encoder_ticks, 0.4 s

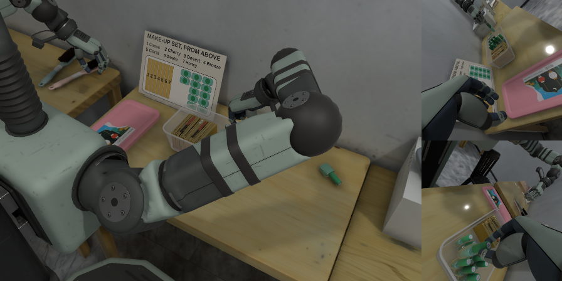R joints 136 46 41 102 36 -53 -126, 444 -193 161, 4 0 -100, -26 97 -1, 4, tips 13 27 104, 13 50 105, 6 37 54, -8 35 49. L joints 140 80 59 119 65 -28 -102, 399 282 174, 1 0 -100, -47 88 -1, 23, tips 12 -22 104, 18 -57 105, 4 -57 106, -11 -57 102. Torso joints 618. Base. Camera -146 -520 795, 57 41 -71, 57 -82 -1
3593,2567,2515,3205,2461,1446,620,4,13,27,104,13,50,105,6,37,54,-8,35,49,3644,2959,2722,3405,2783,1724,889,23,12,-22,104,18,-57,105,4,-57,106,-11,-57,102,618,0,0,2048

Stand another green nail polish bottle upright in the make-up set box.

3511,2573,2493,3198,2397,1482,573,0,13,33,102,14,44,103,6,37,55,-8,36,48,3644,2959,2722,3406,2784,1724,888,23,13,-21,104,18,-57,105,4,-57,106,-11,-56,102,618,0,0,2048
